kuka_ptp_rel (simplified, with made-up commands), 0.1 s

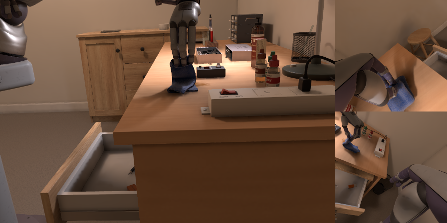R joints -44 37 108 -58 20 55, 477 137 960, 0 0 -100, 80 60 0, 106, tips 16 -12 136, 28 115 137, 5 116 138, -18 116 134. L joints 39 42 60 30 62 -95, 509 545 824, 6 -6 -100, -77 63 -9, 0, tips 18 -49 134, 24 -64 139, 5 -62 137, -12 -58 134. Camera 1140 126 942, -81 48 -32, 52 85 -5

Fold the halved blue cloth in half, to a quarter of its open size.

L: PTP_REL {A1 0.41, A2 -0.02, A3 -0.32, A4 0.24, A5 0.63, A6 -0.18}
L: SET_thumb({thumb_x -1.0, thumb_y 2.1, thumb_z 1.0})
L: SET_index({index_x 0.0, index_y -1.0, index_z 1.0})
